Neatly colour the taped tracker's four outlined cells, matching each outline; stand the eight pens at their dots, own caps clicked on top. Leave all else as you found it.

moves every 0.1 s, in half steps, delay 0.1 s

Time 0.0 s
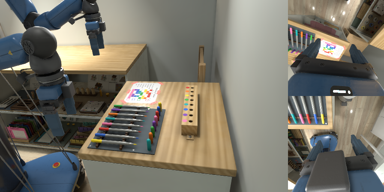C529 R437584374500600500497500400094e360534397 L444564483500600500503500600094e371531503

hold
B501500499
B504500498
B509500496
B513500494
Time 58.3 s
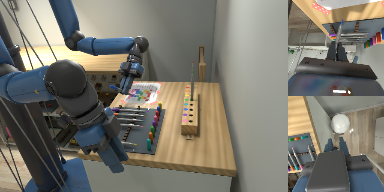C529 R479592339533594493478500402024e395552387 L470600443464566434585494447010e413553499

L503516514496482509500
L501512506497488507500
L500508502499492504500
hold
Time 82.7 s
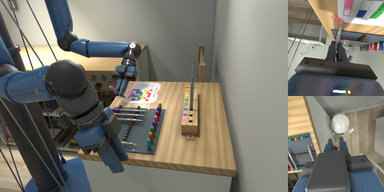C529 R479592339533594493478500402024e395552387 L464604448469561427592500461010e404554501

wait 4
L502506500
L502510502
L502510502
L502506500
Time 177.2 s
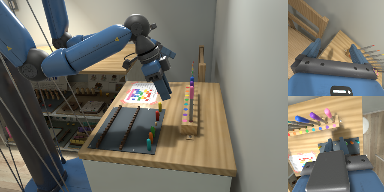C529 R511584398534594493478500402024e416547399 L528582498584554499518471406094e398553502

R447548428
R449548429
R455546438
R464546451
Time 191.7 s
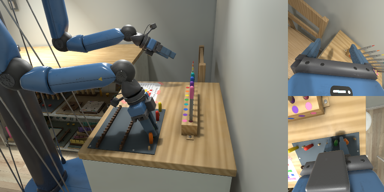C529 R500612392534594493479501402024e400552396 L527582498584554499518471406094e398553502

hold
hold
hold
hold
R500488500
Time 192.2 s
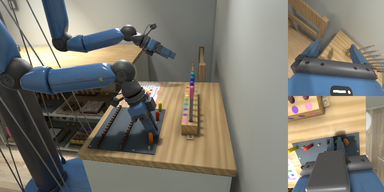C529 R500612392534594493479501402011e400552396 L528582498584554499518471406094e398553502

R500472500
R500446502
R504422507
R515412521
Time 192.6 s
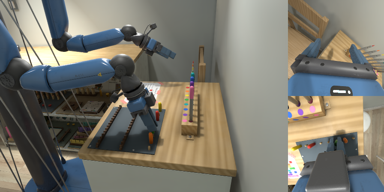C529 R500606392534594493479501402011e400552396 L528582498584554499518471406094e398553502

R524412535
R533418548
R539422557
R543426562
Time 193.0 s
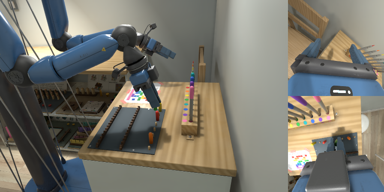C529 R505586399534594493478501402011e407550398 L527582498584554499518471406094e398553502

R543428564
R546434568
R551444571
R560460573500500500500
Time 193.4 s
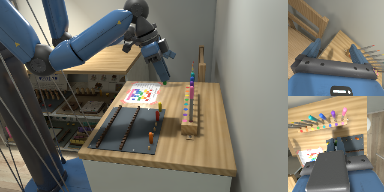C529 R514571413534594493478501402011e421544404 L528582498584554499518471406094e398553502

R569476570
R575488561500500500500
R576496546
R563502527
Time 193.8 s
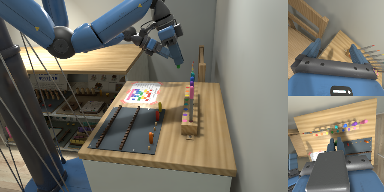C529 R527565427533594493478500402011e436533412 L527582498584554499518471406094e398553502

R544504506500500498500
R526510496
R513514495
R506510499
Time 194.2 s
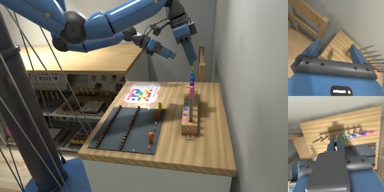C529 R540566432533594492478500402011e445525415 L528582498584554499518471406094e398553502

R502506500
hold
hold
hold
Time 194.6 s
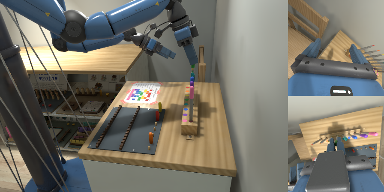C529 R541567432534594492478500402011e445525414 L528582498584554499518471406094e398553502

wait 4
R498506500500502500500
R498512498
R500518498
R500520500
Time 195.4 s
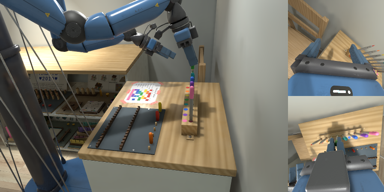C529 R541569432533594492477500403011e445525414 L528582498584554499518471406094e398553502

R500522500
R500522500
R500516500
R500510500
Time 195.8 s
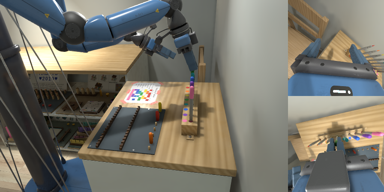C529 R541574431533594492477500403011e444526414 L528582498584554499518471406094e398553502

hold
hold
hold
R500508500
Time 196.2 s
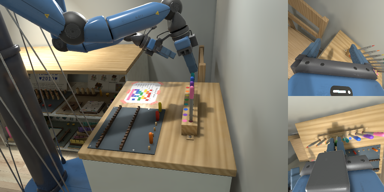C529 R541575431533594492477500403011e444526414 L528582498584554499518471406094e398553502

R500516500
R500518500
R498518500
R498518500
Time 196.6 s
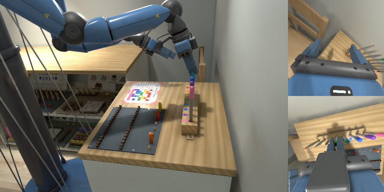C529 R541578431533594492477500403011e444526414 L528582498584554499518471406094e398553502

R498522500
R498528498500500502500
R498534498
R498534498
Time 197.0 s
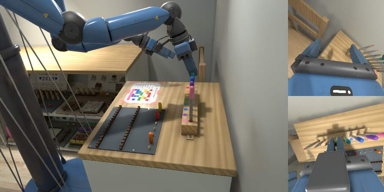C529 R541579432535593492477500403011e444526414 L527581498584554499518471406094e398553502

R497532497
R497522497
R497512497
R498500498
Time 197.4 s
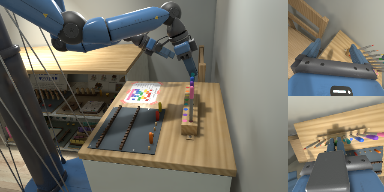C529 R541579432535593492477500403011e444526414 L527582498584554499518471406094e398553502

R498492498
R500486500
R500486500
hold
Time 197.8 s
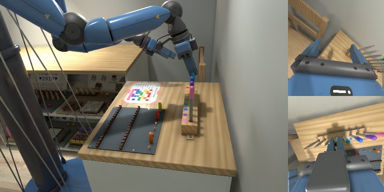C529 R541578431533594492477500403011e444526414 L528582498584554499518471406094e398554502

hold
R500498500
hold
hold
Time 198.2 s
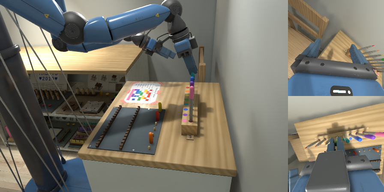C529 R541577431533594492477500403011e444526414 L527582498584554499518471406094e398553502

hold
R498506500
R500512500
R500510500
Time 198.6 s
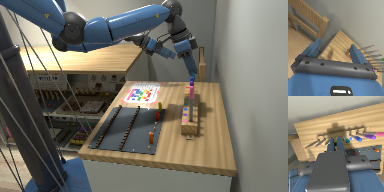C529 R541578431533594492477500403011e444526414 L527582498584554499518471406094e398553502

R500506500500500500513
hold
hold
hold
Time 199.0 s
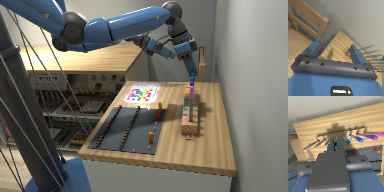C529 R541579431533594492477500403011e444526414 L528582498584554499518471406094e398553502

hold
hold
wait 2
R494498501
R484496504
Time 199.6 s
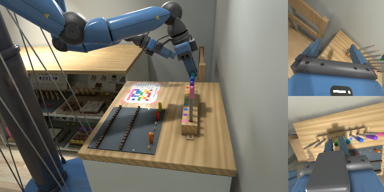C529 R541579431533594492477500403024e444526414 L528582498584554499518471406094e398553502

R469490507
R455486510
R449488510
R446494506
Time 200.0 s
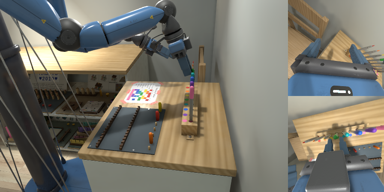C529 R534577433533594492477500403024e439531414 L528582498584554499518471406094e398553502

R443510501
R437530494
R434552490
R438566489
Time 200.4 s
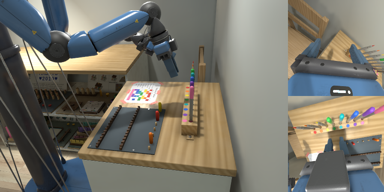C529 R521580433533594492477500403024e427539412 L528582498584554499518471406094e398553502

R447576492
R458576495
R475566497
R489550498
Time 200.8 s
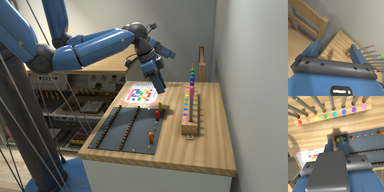C529 R510596431533594492477500403024e415546409 L527582498584554499518471406094e398553502

R498530498
R500514500
R500504500
hold
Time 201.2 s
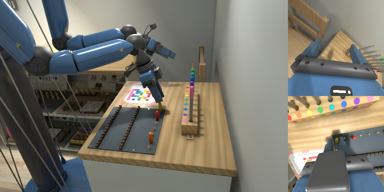C529 R508603431533594492477500403024e414547408 L528582498584554499518471406094e398553502

hold
hold
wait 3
R502508500
R502518498
